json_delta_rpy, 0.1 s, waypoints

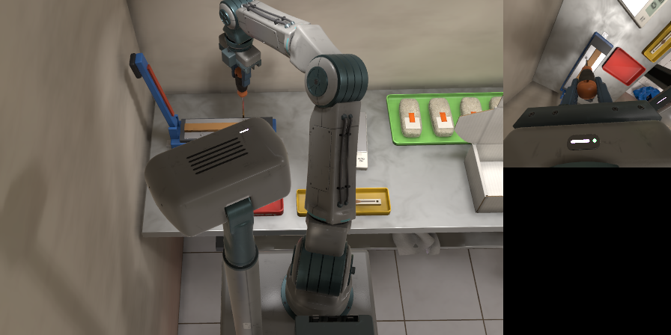R 594 172 1117, -2 2 -100, -78 -63 0, 31. Base. Camera -448 110 2315, 54 2 -84, 0 -100 -3

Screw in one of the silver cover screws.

{"arm": {"position": {"x": 2.7, "y": 0.3, "z": -11.7}, "rotation": {"roll": -0.1, "pitch": -0.1, "yaw": -0.7}, "grip": 0.20}}
